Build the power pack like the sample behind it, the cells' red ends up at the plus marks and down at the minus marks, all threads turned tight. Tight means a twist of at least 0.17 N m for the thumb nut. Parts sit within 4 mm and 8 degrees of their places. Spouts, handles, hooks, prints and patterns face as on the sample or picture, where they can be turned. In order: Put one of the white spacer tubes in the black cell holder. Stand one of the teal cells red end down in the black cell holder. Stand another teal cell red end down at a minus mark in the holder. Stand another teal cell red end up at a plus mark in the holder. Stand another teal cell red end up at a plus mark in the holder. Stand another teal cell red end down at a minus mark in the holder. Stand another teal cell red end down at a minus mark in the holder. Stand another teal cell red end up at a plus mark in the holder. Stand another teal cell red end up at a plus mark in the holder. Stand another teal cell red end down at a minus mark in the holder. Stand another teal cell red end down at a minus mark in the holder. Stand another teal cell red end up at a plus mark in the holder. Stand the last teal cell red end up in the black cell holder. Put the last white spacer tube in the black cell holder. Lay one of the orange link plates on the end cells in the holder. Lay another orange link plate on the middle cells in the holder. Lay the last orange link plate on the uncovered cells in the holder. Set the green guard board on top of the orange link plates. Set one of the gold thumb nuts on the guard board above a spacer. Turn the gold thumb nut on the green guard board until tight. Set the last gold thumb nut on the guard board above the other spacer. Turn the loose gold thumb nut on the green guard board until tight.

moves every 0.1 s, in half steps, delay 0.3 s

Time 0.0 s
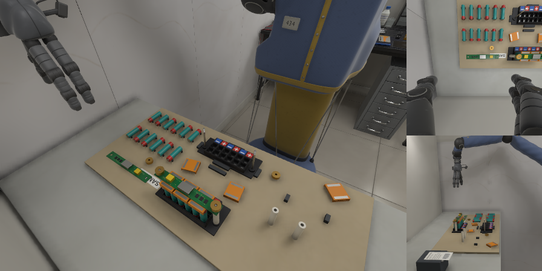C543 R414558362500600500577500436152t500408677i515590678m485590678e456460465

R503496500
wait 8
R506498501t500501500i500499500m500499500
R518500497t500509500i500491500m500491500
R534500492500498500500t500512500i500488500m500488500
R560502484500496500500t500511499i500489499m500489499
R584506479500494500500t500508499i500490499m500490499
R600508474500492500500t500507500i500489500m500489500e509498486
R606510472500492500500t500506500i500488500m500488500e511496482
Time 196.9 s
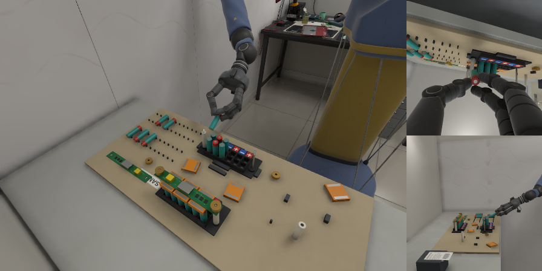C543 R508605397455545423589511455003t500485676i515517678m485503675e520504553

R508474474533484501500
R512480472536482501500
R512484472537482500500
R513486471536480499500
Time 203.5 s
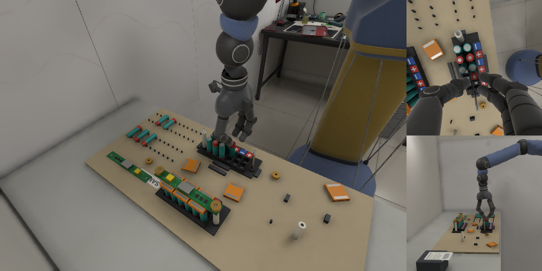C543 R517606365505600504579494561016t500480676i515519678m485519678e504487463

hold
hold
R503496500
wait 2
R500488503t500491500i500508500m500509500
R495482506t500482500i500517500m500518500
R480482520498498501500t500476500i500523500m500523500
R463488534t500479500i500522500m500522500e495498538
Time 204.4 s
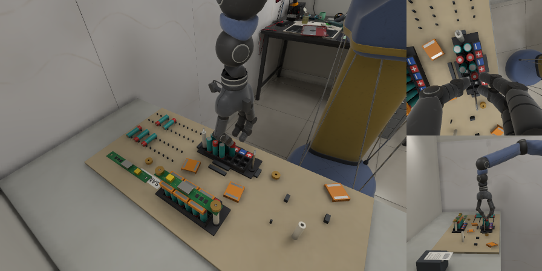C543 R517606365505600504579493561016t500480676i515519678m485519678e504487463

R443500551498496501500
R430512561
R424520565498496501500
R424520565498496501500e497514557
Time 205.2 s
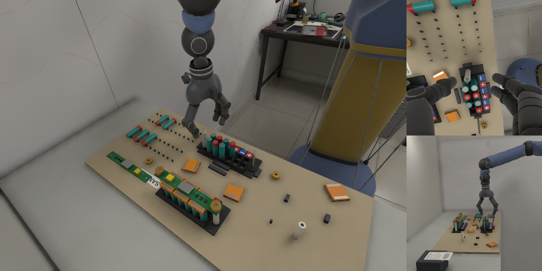C543 R493609384504600503576495565074t500451677i515548678m485548678e503490485

R422520566e502514543
R425520564500498503500e502512533
R436520554500496503500e501516522
R448522548e501514514
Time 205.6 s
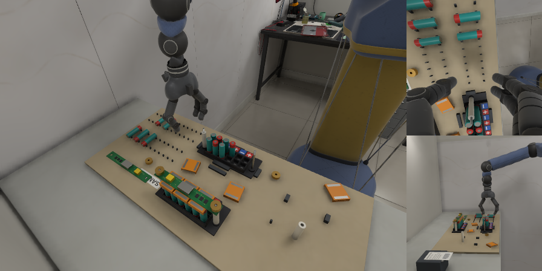C543 R478613397503600502574496567074t500451677i515548678m485548678e503493494

R467516529500498503500
R485508513
R496502505
hold
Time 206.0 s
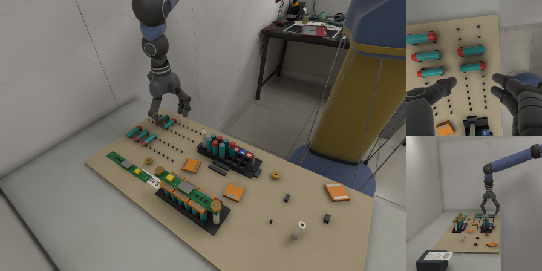C543 R462619410503600502573497569074t500451677i515548678m485548678e503496501

hold
hold
hold
hold
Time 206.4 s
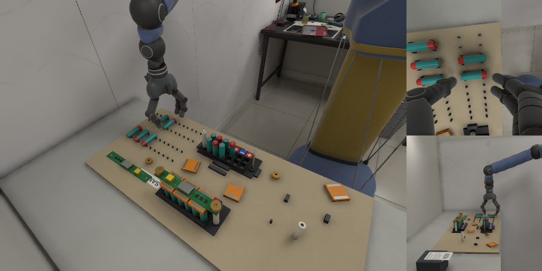C543 R461621412502600502572498569074t500451677i515548678m485548678e503496502

hold
R503502500
R503510500500498500500
R503518500
R503522500
R503518500
R503508500498500501500
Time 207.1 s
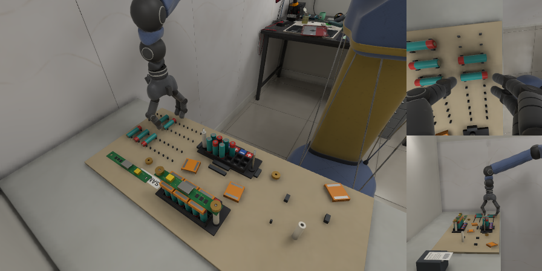C543 R461622411502600502572498569074t500451677i515548678m485548678e503497501

R503502500
hold
hold
Rt500508500i500492500m500492500
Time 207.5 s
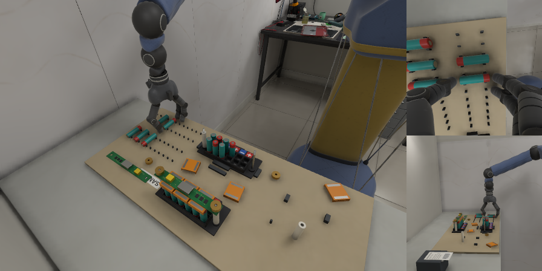C543 R461626411502600501572498569074t500451677i515548678m485548678e503498500

Rt500512500i500488500m500488500
Rt500503500i500499500m500499500
Rt500503500i500499500m500499500
Rt500505499i500497500m500497500
Rt500511498i500491499m500491499
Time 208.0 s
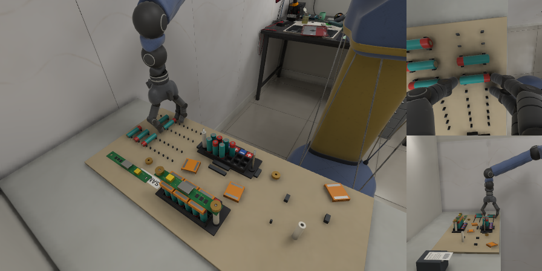C543 R460626411501600501572498569064t500456677i515542678m485542678e503498500

hold
Rt500510499i500491499m500492499
R503494500i500490499
R503488500
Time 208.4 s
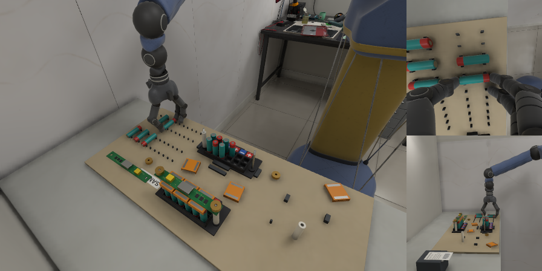C543 R461626411501600501572498570059t500459676i515541678m485540678e503498501

R509480499t500508498i500488498
R521472495500498500500
R545474490t500510498i500486498m500496499
R571482485500496500500e501492502
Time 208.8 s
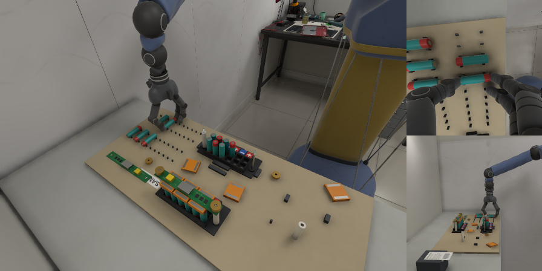C543 R461625412502600501572498570055t500461677i515542678m485535678e503498501

R590492481500494500500
R600496477500494500500
R602500477502494499500
R604500476502494499500
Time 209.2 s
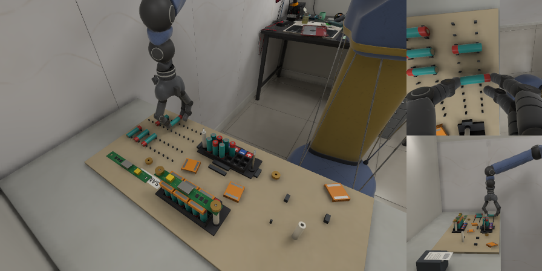C543 R470622409501600501571498571053t500461676i515542678m485531677e504496503

R591502478e497498482
R571506485500496497500e497498480
R546510491e498502487
R522514496e499506491
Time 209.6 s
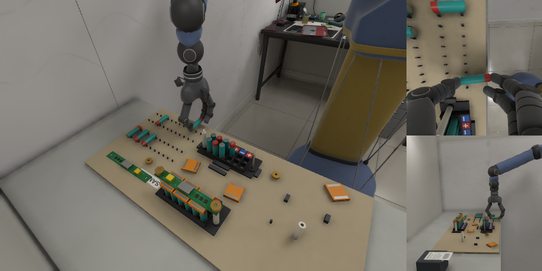C543 R491622404501600502567498574052t500461676i515542678m485530676e503497502

R509512499
R504506499
R503502500
hold
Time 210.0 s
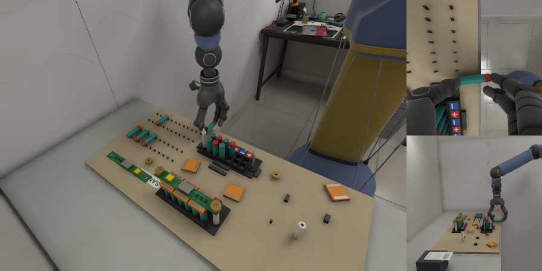C543 R501625401501600502566498575052t500461676i515542678m485530676e503497499

hold
hold
hold
hold
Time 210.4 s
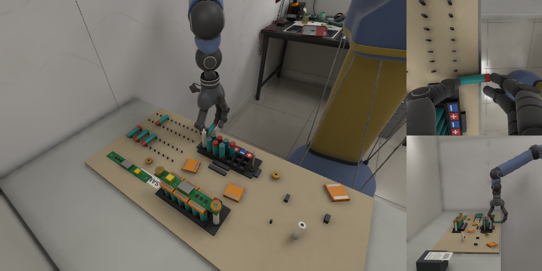C543 R502626401502600502566498575053t500461676i515543679m485530676e503497498

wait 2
Rt500504499i500493499
Rt500501500i500499500
Rt500498500i500501500m500502500
Rt500497500i500502500m500503500
Rt500496500i500503500m500505500
Rt500494500i500505500m500511501
Rt500493500i500503499m500511501
Ri500499499
Rt500498501i500497500
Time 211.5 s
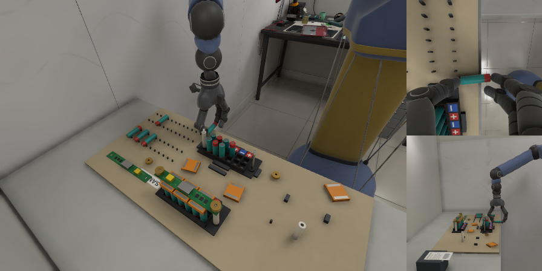C543 R502626401502600502566498575058t500459676i515545679m485533677e503497498

hold
R503494500t500501500m500502500
R503490500m500501501
R503482500
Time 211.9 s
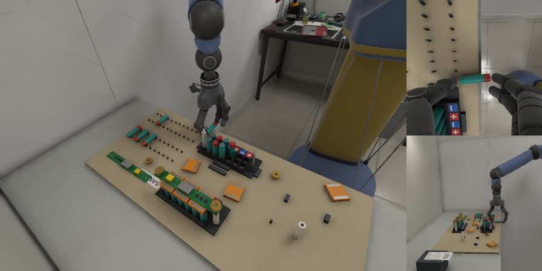C543 R502626401502600502566497575070t500453677i515546678m485544677e503497498

R503476500
R503476500
R503480500
R503486500
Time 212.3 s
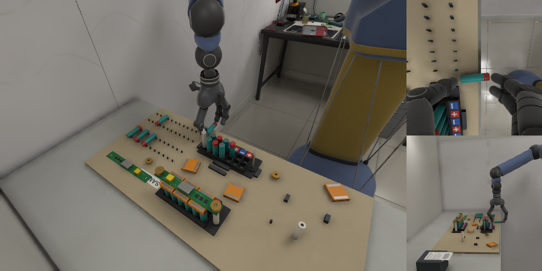C543 R502624401502600502566498575069t500454676i515545678m485545678e503497499

hold
hold
hold
hold
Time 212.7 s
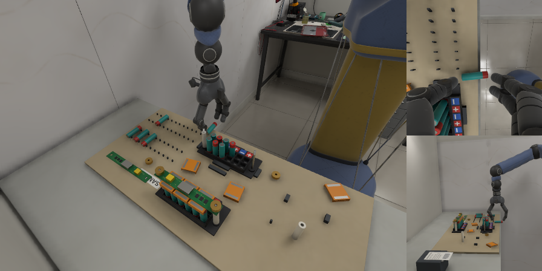C543 R502621401502600502566498575069t500454676i515545678m485545678e503496500

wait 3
R502496503497504502500t500508500i500491500m500491500
R504494505492508503500t500512500i500488500m500488500
R504494509486514505500t500512500i500488499m500488499
R507494512482520506500t500512500i500487499m500487499
R508496514478524506500t500501500i500499500m500499500
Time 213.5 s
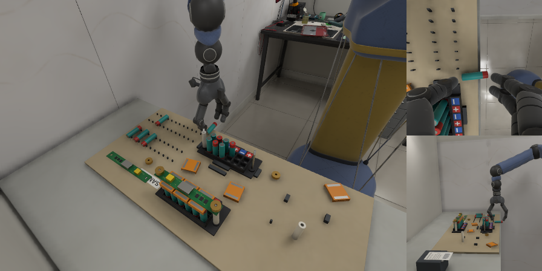C543 R502621401501600500567499574061t500457677i515541679m485541679e504497503

R507494512476526508500t500503499i500497499m500497499
R505494514476526508500t500503500i500497500m500497500
R508494514475526506500
R508496514475526506500t500504501i500496501m500496501
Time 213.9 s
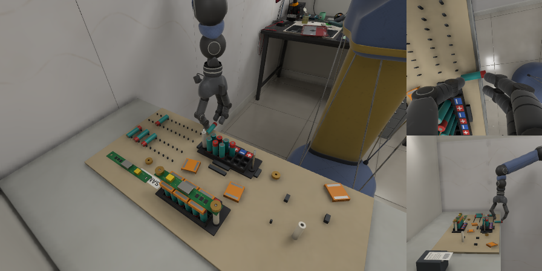C543 R502620403495599487578512562040t500468677i515531678m485530678e507502519

R508496514473528507500t500500501i500501500m500501500
R508496514473526507500t500504499i500497499m500497499
R508496514475526506500t500502500i500497500m500498500
R507500512474524504500t500504499i500497500m500497500
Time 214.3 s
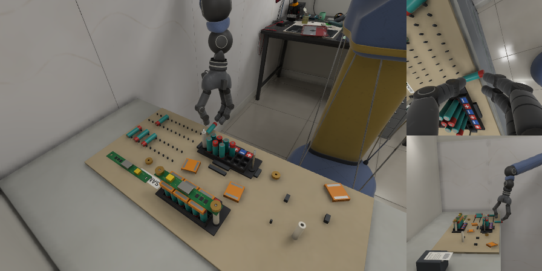C543 R503620405487595473586524544032t500472677i515527678m485527678e511506532

R507502512471524501500t500507498i500495499m500495499e537514572
R506502515469522498500t500500501i500499500m500499500e543510573
R508504514466520498500t500498501e546512573
R508506514466518498500i500502501m500502501e546518570
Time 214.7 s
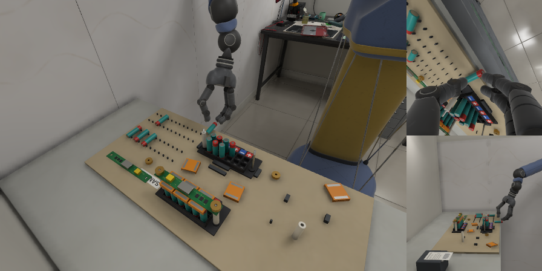C543 R504620408476588459591535521027t500475676i515524678m485525678e517511547

R507504512466518498500e541512559
R507504512466520498500e530498545
R508506514468520496500e520490527
R507506512468518496500e511488515
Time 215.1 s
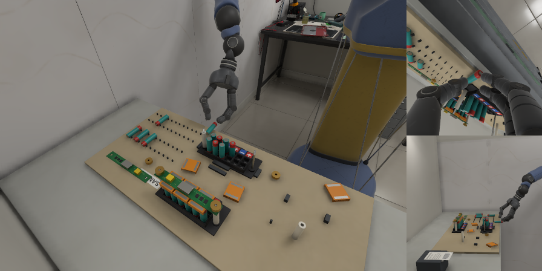C543 R505621410469576442594535495026t500475677i515523678m485523678e528514563

R507506512466518498500e500490500
R507508512466518498500e488492484
R507508510466516498500e476494468
R505508506464512494500e470500455
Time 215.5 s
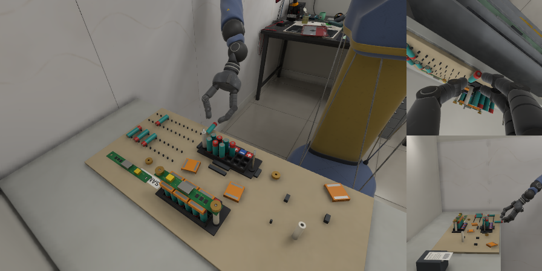C543 R505622412462564433592529475027t500475677i515524678m485524678e530512567

R504510502464510491500
R503508500464510491500
R504510502465508493500
R504508499464508494500
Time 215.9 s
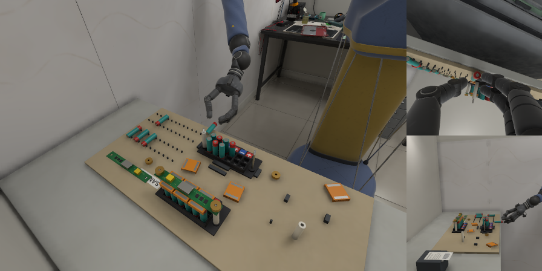C543 R506623414455548424589517458027t500475677i515524678m485524678e526511562

R504508499464508494500
R506510498464508491500
R506510498464508491500e463562388
R505506496472506496500e478560415
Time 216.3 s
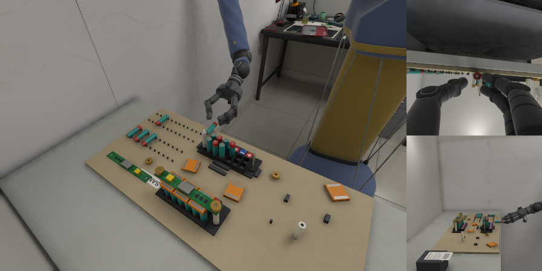C543 R506625415453530417587499450027t500475677i515524678m485524678e517514546

R504504495482504499500
R504500495486504498500e496538468
R504502495488504497500e503536490
R504502495489502498500e506536498
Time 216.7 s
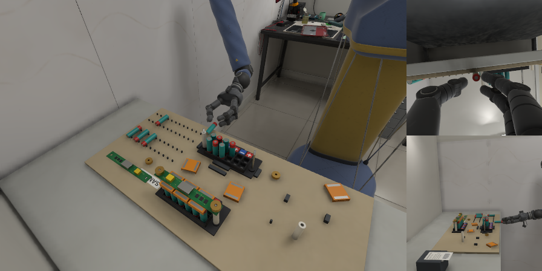C543 R505627415450513415583482448027t500475677i515524678m485524678e510523527

R499500491489502498500e508534504
R493500488488502497500e509532509
R496500491490500497500e509526509
R498498494492500499500e505518504
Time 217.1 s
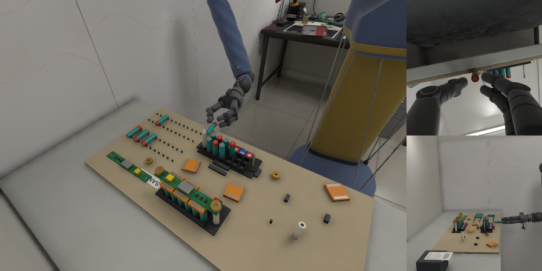C543 R506627413448506415582475448027t500475677i515524678m485524678e510530523

R499496496
hold
hold
hold
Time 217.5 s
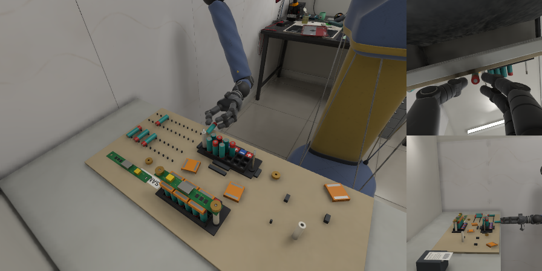C543 R504628411448501415581469450027t500475677i515524678m485524678e512536525

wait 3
Rt500506500i500495500m500495500
hold
Rt500506500i500495500m500495500
Rt500506500i500495500m500495500
Rt500506500i500495500m500495500
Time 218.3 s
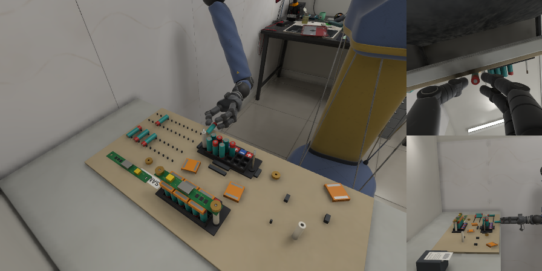C543 R504628411447501415581469450019t500479677i515521678m485521678e512536525

Rt500506500i500495500m500495500
Rt500500499i500500499m500495500
Rt500499499m500495500
Ri500499499m500495500
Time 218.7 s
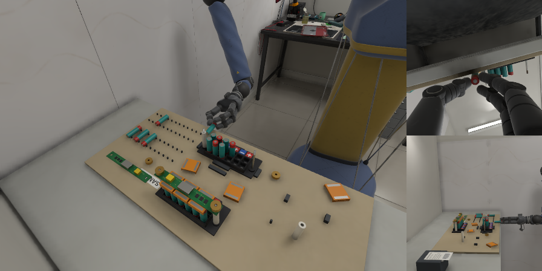C543 R504628411447501415581469450011t500484677i515518679m485516678e512536525

Rm500495500
Rt500503499i500498499m500499499
Rt500507497i500495498m500497498
Rt500510496i500492497m500495497
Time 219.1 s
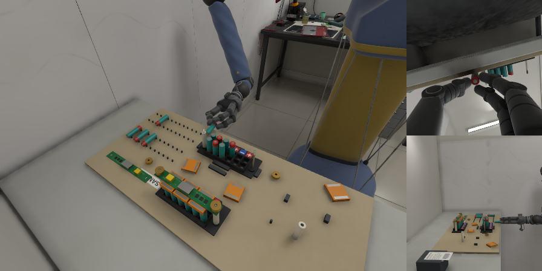C543 R504628411447501415581469450009t500483677i515519678m485510678e512536525

hold
hold
Ri500491497
R503494500
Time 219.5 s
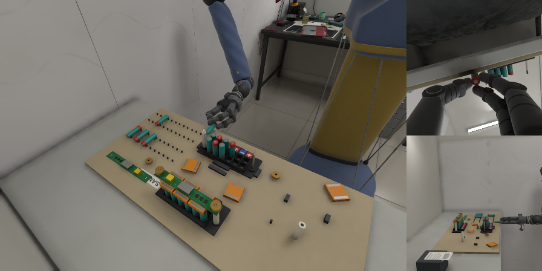C543 R504628411447501415581469450003t500486675i515518678m485506676e512536525

R503490500
R503482500e503492518
R503470500
R503460500502500499500
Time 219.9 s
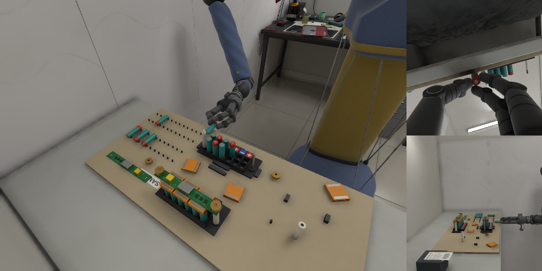C543 R504627411447501415581469450002t500486675i515518678m485504675e512536525

R502452493507498500500
R504450485513498498500
R506450474524496495500
R507450465531496492500
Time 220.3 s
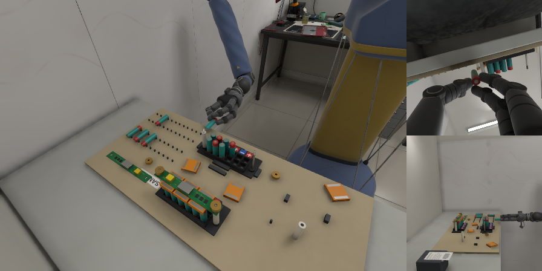C543 R504621410447502415581469449002t500486675i515518678m485504675e513532529

R509452464536494491500
R510454463536494491500
R508456467534494492500
R508458467531494492500
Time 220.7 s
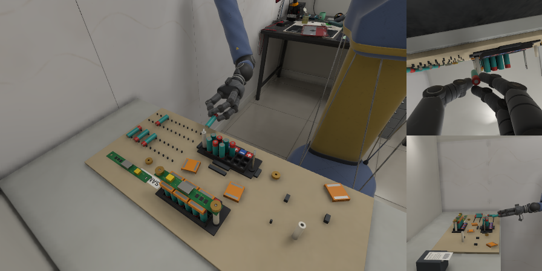C543 R505612404449520416580476445002t500486675i515518678m485504675e515518541

R506462471530494490500
R506466471529496492500
R506468471527496493500
R506472471529494492500
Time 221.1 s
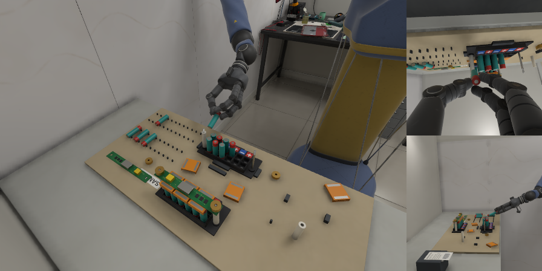C543 R506604396453541422581484443002t500486675i515518678m485504675e520506551

R507476473529492492500
R506478471529492492500
R508482467530494490500
R509484464533492491500
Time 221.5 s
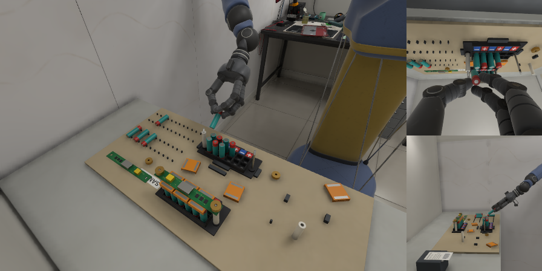C543 R507598390458558430582491444002t500486675i515518678m485504675e520504552

R508486460536490489500
R508486460538490487500t500506498i500490496
R510486456538490487500e458516375
R511488455537490486500e463508371
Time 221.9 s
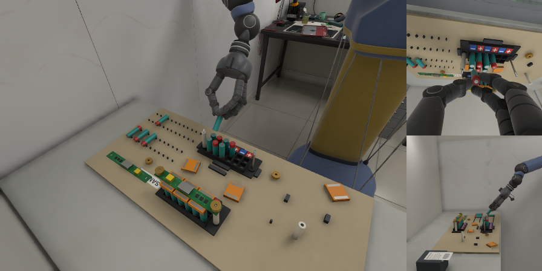C543 R508595383468577444586498448002t500486675i515518678m485504675e512509535

R511490455537488486500e471506365
R510494456538488485500e476504364
R510498456535488484500e482492367
R509500459531488485500e489480379
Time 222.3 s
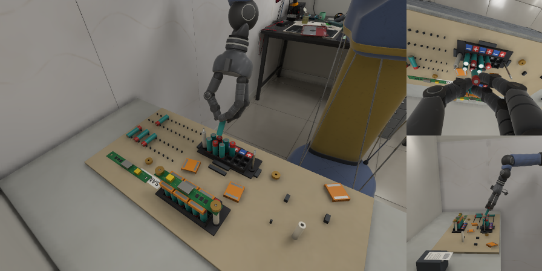C543 R509593375479590461589501454002t500486676i515518678m485504675e506511516

R512498462527488486500
R511498467525490487500
R508502470525490487500e505424402
R505500469522490489500e509420407
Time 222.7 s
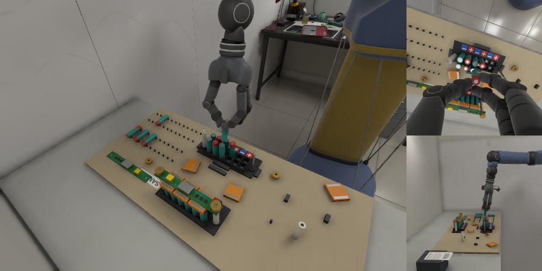C543 R510593366493598482593500463002t500486676i515518678m485504675e502509490

R504512472522490489500e514444401
R504528475519492491500e513470416
R505550486511496495500e512482439
R502550493504500499500e509482461
